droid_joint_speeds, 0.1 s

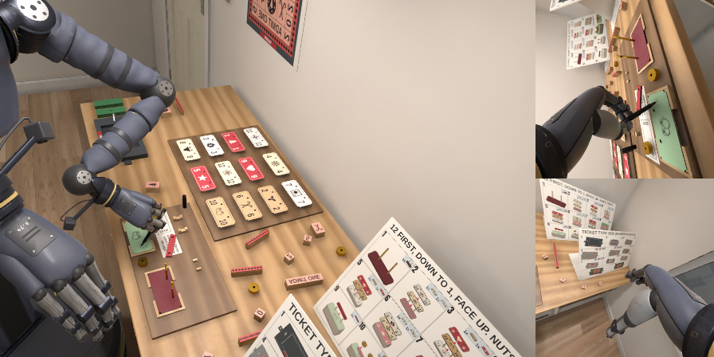R joints 71 45 -49 108 54 -97 47, 572 -214 407, 0 0 -100, 100 0 0, 96, tips 15 -12 123, 21 106 124, 4 106 125, -13 107 122, -28 104 102. L joints 46 37 -106 120 -6 -105 68, 378 200 68, 14 63 -77, -98 22 0, 5, tips 15 -37 124, 24 -57 126, 6 -57 125, -9 -40 59, -20 -38 57. Torso joints 792. Base. Camera 880 -425 882, -24 73 -64, 92 39 10

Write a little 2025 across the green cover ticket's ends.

[0.00, 0.00, 0.00, 0.00, 0.00, 0.00, 0.00, 0.00, 0.000, 0.000, 0.000, 0.000, 0.000, 0.000, 0.000, 0.000, 0.000, 0.000, 0.000, 0.000, 0.000, 0.000, 0.000, 0.00, 0.03, -0.01, 0.01, -0.01, 0.02, 0.00, 1.00, 0.000, 0.000, 0.000, 0.000, 0.000, 0.000, 0.000, 0.000, 0.000, 0.000, 0.000, 0.000, 0.000, 0.000, 0.000, 0.000, 0.000, 0.000, 0.00]
